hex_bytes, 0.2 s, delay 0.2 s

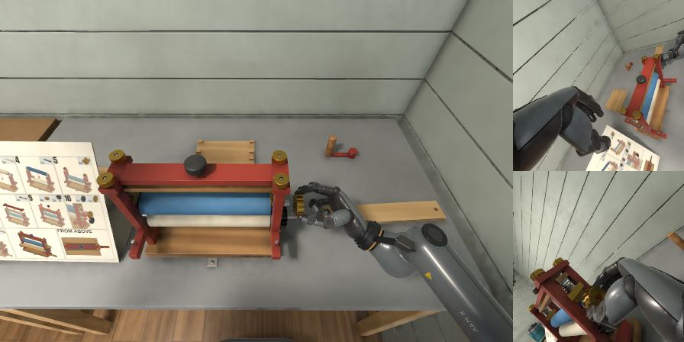R 99 455 279, -100 -3 -2, -2 -17 99, 34, tips 16 21 123, 26 71 125, 6 72 125, -14 43 56. L -351 163 248, 0 100 1, -57 1 -82, 37, tips 17 -20 124, 26 -74 125, 6 -74 125, -13 -40 67. Base. Head 0 50. Camera 611, 0 77 64, 100 0 0

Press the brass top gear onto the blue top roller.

8278128527D67C3800CD58008008008008008008008008008008008008008008008008008009C2800800800800800800800800800800800800800800800800800
